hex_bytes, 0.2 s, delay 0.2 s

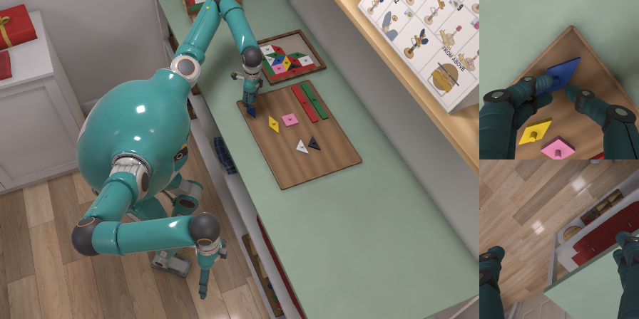R -92 1196 472, 0 100 0, 26 0 96, 126, tips 0 -75 146, 12 74 147, -12 74 147. L 29 1389 1232, 0 100 0, 41 0 91, 14, tips 0 16 145, 12 -15 146, -12 -15 146. Base. Camera 1443, -1 82 57, 100 1 0

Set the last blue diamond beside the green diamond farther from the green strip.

80080080080080080000080080080080080080080080080080B80A819800800800E41800800800800800800800800800800800800
